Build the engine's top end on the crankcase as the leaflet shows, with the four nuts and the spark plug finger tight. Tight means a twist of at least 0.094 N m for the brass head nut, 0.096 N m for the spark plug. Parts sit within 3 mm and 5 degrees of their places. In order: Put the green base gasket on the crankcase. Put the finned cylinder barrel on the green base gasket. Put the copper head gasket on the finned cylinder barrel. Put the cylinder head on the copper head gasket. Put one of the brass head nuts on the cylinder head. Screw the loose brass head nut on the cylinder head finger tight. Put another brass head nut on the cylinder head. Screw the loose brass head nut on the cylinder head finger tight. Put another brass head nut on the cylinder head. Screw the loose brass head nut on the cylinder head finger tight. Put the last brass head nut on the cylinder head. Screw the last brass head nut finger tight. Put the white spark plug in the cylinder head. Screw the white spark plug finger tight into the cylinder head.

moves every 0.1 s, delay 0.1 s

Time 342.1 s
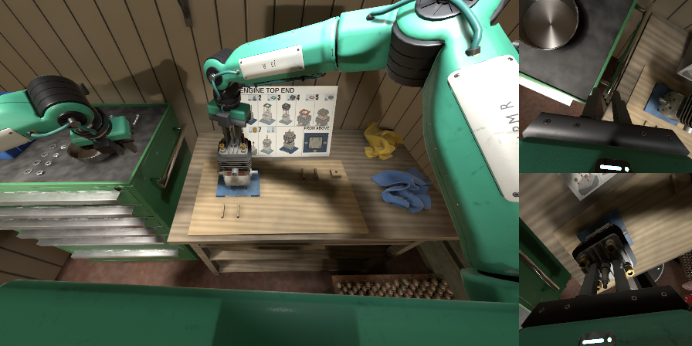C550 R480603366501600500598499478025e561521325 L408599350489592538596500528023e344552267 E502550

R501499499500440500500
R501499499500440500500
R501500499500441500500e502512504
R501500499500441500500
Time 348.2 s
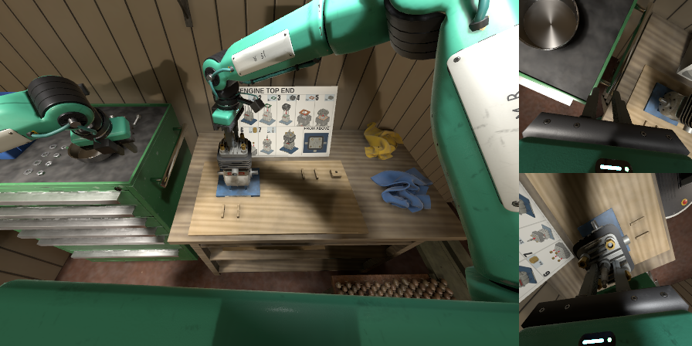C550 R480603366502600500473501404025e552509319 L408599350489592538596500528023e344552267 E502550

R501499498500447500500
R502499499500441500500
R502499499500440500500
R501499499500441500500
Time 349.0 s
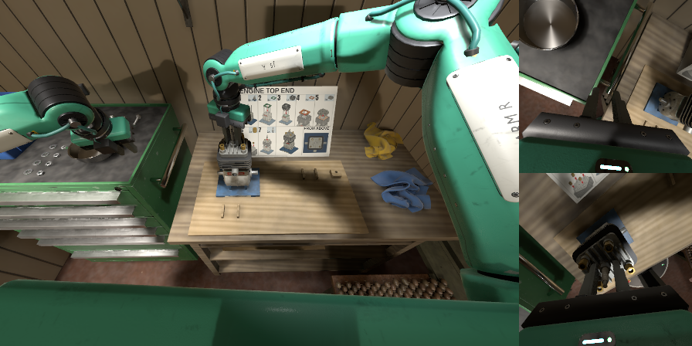C550 R480603366502600500595499470025e561521326 L408599350489592538596500528023e344552267 E502550

R501499499500441500500
R501499499500440500500
R501500499500440500500
R501499498500440500500
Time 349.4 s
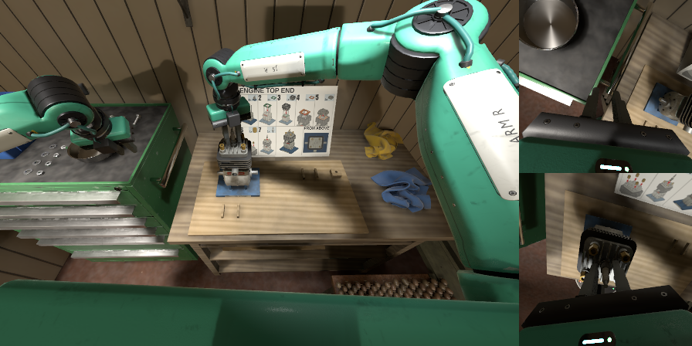C550 R480603366502600500584498554025e563527328 L408599350489592538596500528023e344552267 E502550

R501499498500441500500e502511503
R501499499500441500500
R501500499500440500500
R501499499500440500500
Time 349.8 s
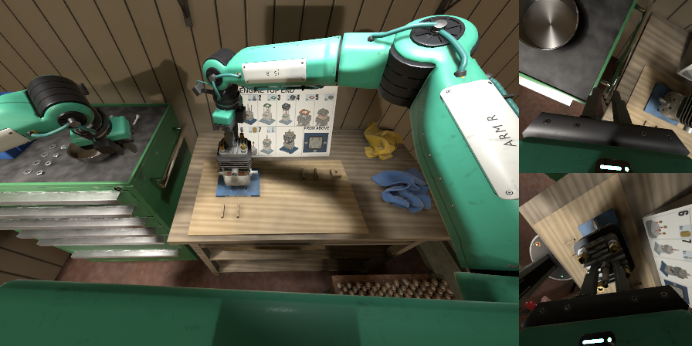C550 R479603365502600501513499599025e565531329 L408599350489592538596500528023e344552267 E502550

R501499499500440500500
R502499499500441500500e501508502
R501499499500441500500
R501499498500440500500
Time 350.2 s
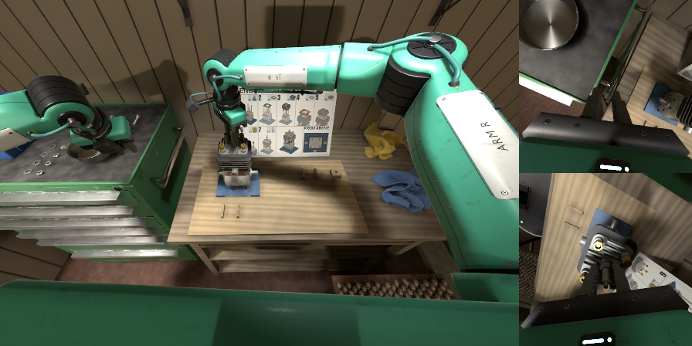C550 R480603366501600501432500574025e566536330 L408599350489592538596500528023e344552267 E502550

R501500498499440499500
R501499499500441499500
R500499499500454500500
R501499499500476500500
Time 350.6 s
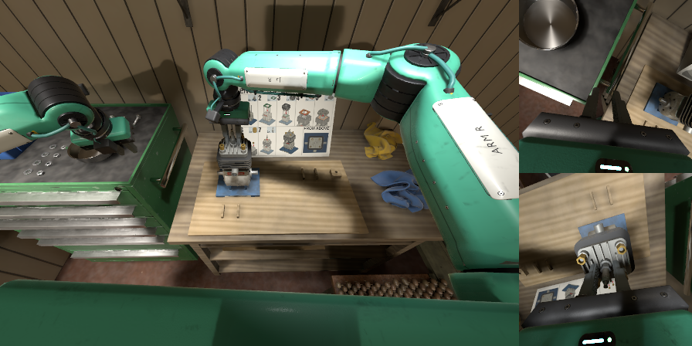C550 R479603365501600501400501496025e567539331 L407599350489592538596500528023e344552267 E502550

hold
hold
hold
R501499499500500500474
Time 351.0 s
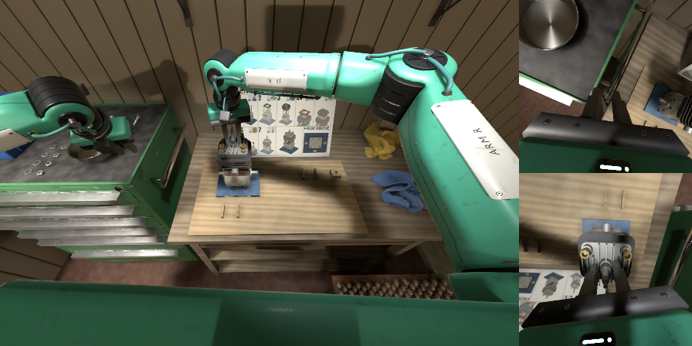C550 R479603366501600501403501475025e567540331 L408599350489592538596500528023e344552267 E502550

hold
hold
hold
R501499498500513500500
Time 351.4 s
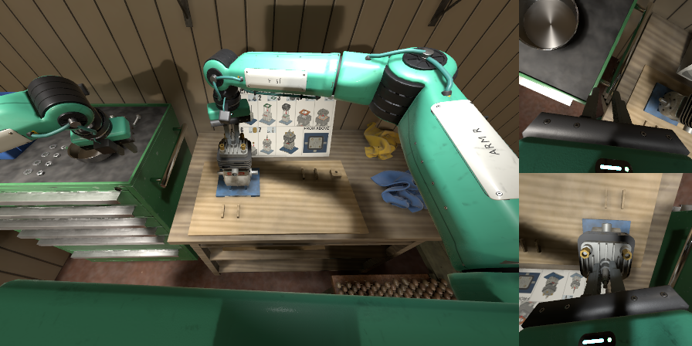C550 R479603366501600501403502475014e567540331 L408599350489592538596500528023e344552267 E502550

R501499498500537501500e497493499
R501499498500554501500
R501499498500559500500
R501499498500559500500
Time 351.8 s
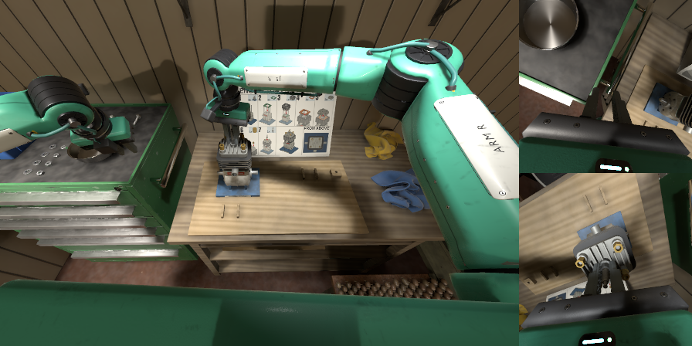C550 R479603365501600501405501530014e566538330 L408599350489592538596500528023e344552267 E502550

R501499498501560500500
R501499498501560500500
R501499498500560500500
R501499498500560501500e495491498
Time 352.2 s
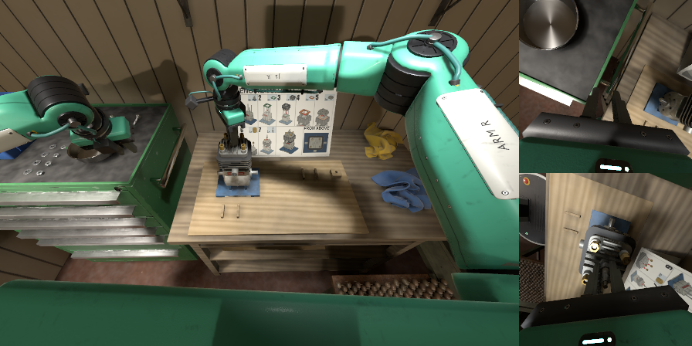C550 R479603365501600501462500592014e566535330 L408599350489592538596500528023e344552267 E502550

R501499498501560501500
R501499498500559500500
R501499498500559500500
R501499498500560500500
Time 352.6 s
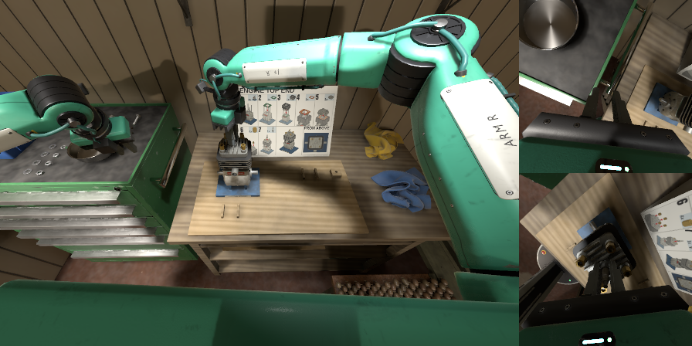C550 R480603365501600500546499589014e565530328 L407599350489592538596500528023e344552267 E502550

R501499498500560500500e493488496
R501499498500560500500
R501499498500560500500
R501499498500560500500
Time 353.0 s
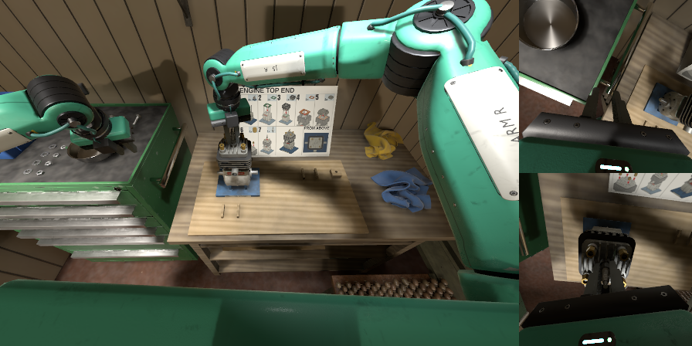C550 R480603366501600500598499521014e563525327 L408599350489592538596500528023e344552267 E502550

R501499498500559500500
R501499498500560500500
R501499498500560500500e488486494
R501499498500554500500
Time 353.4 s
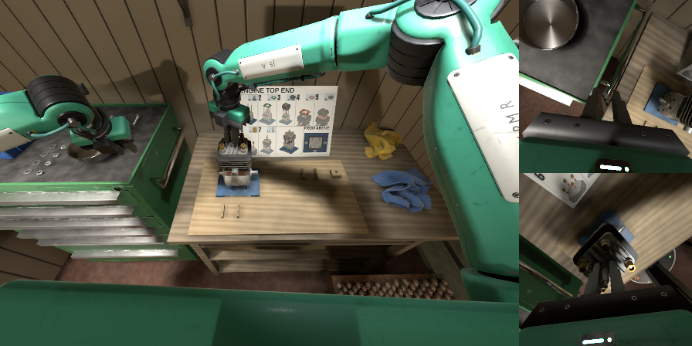C550 R480603366501600500579499438014e560520325 L408599350489592538596500528023e344552267 E502550

R501499498500544500500
R501499498500530500500
R501499499500515500500
R502499499
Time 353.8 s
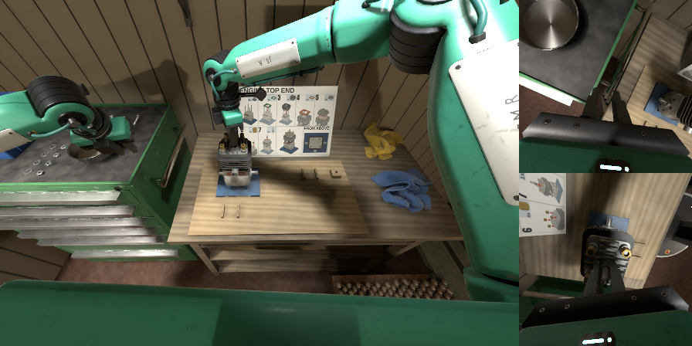C550 R480603365501600500535500407015e557515322 L408599350489592538596500528023e344552267 E502550

hold
hold
R502499499500501500510
hold
hold
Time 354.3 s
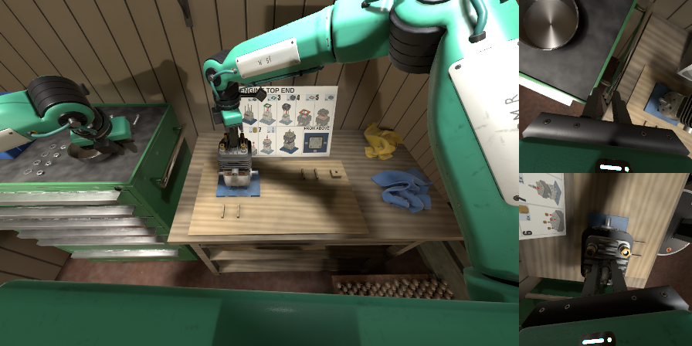C550 R480603366501600500534500406026e557514322 L408599350489592538596500528023e344552267 E502550

hold
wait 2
R501495498
R501490498
R501483499
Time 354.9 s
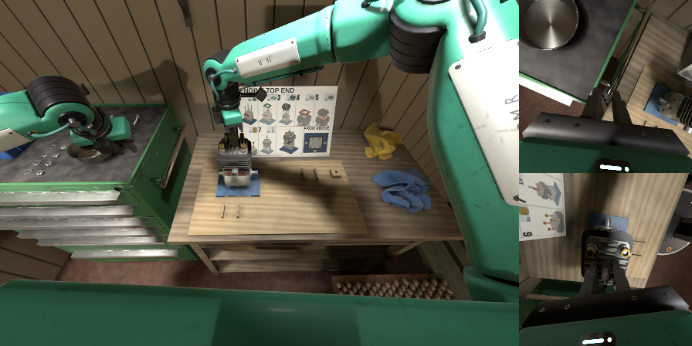C550 R480603365501600500534500406025e557514322 L408599350489592538596500528023e344552267 E502550

R502478499
R505471497501498499500
R510467495501494498500
R520466492501488497500
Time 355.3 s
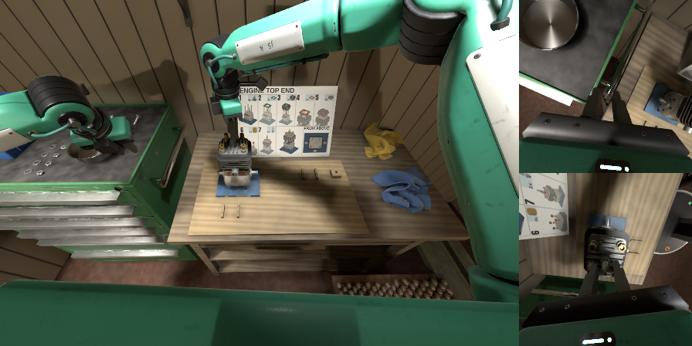C550 R481594365502600501534500406025e558510320 L408599350489592538596500528023e344552267 E502550

R529467490502483496500
R539474487503479494500
R545483485504476493500
R549496484505474493500
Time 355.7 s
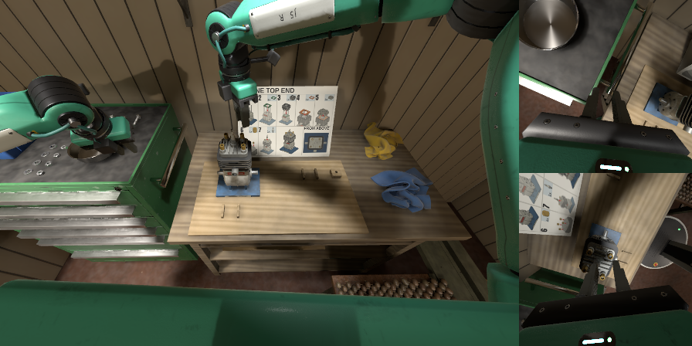C550 R492581362507600505555500416025e568501315 L408599350489592538596500528023e344552267 E502550

R550506483506473494500
R551514483506473495500e544494486
R551518483506473495500
R551519483507474495500
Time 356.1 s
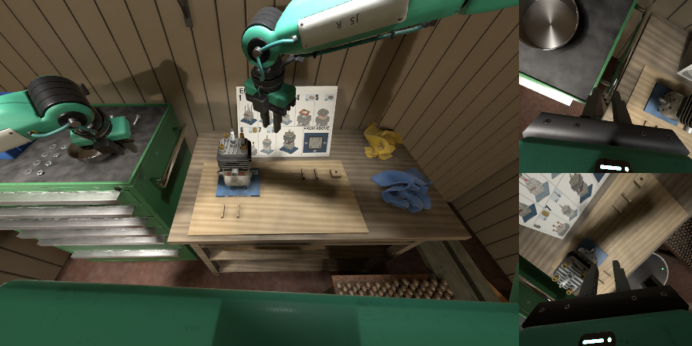C550 R512583356512598517583500444025e586497309 L407599350489592538596500528023e344552267 E502550

R551519483507474496500
R551518483508474498500
R550518483508474499500
R544516484507476499500e559528476
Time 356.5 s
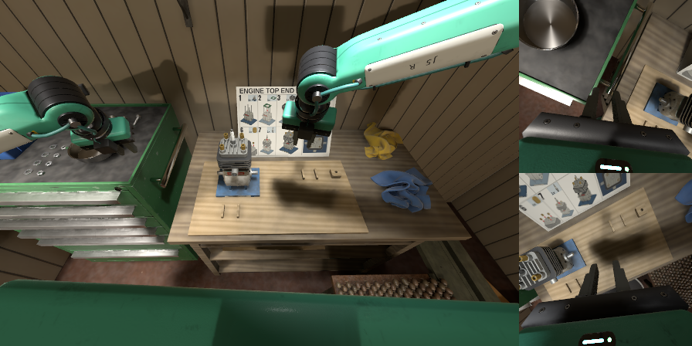C550 R534591349508595531598499479025e609499301 L407599350489592538596500528023e344552267 E502550

R537514486506480499500e557539479
R526510490504486499500e546538484
R517506494502491500500
R508503497501496500500
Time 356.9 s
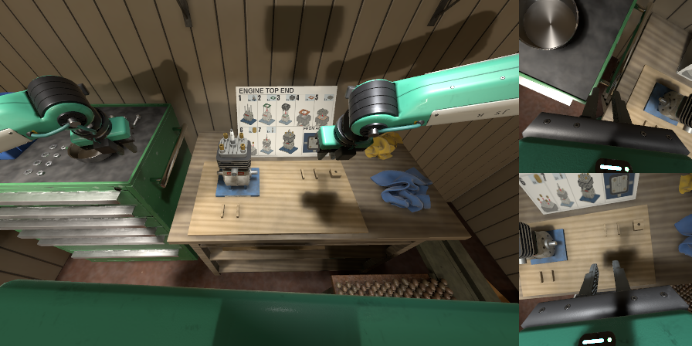C550 R549597344498592540600498509025e632513291 L407599350489592538596500528023e343552267 E502550

hold
hold
hold
R501499499
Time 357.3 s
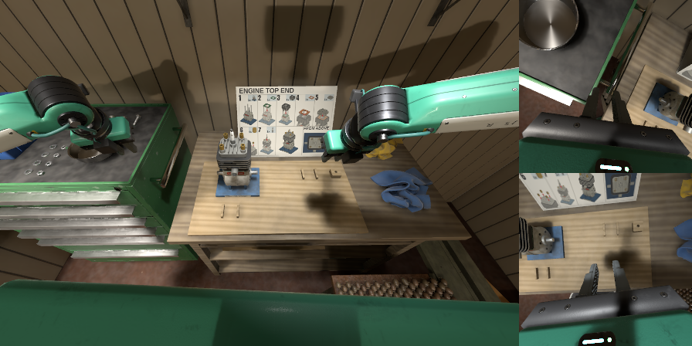C550 R551598343496591541599498513025e635515289 L407599350489592538596500528023e344552267 E502550

hold
hold
hold
hold
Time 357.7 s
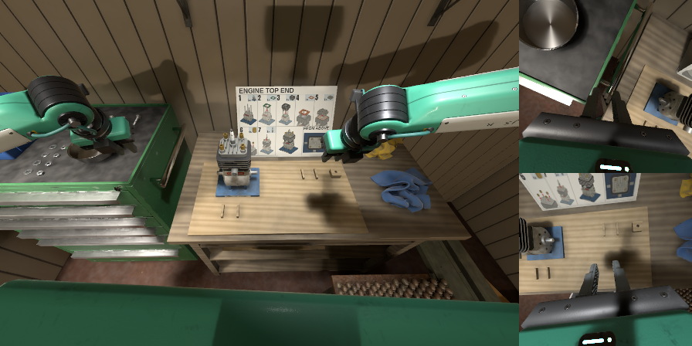C550 R551598343496591541599498513025e635515289 L407599350489592538596500528023e344552267 E502550

hold
hold
hold
hold
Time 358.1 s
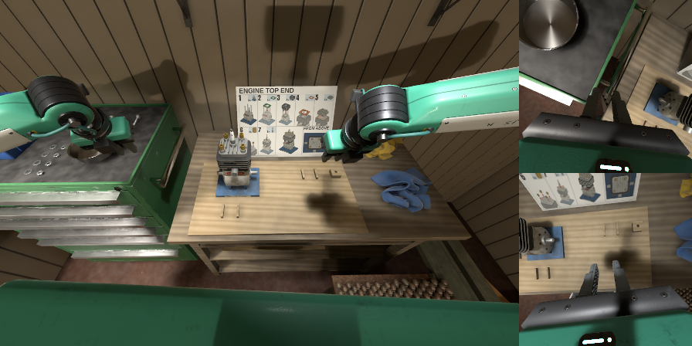C550 R551598343496591540599498513025e635515289 L407599350489592538596500528023e344552267 E502550

done
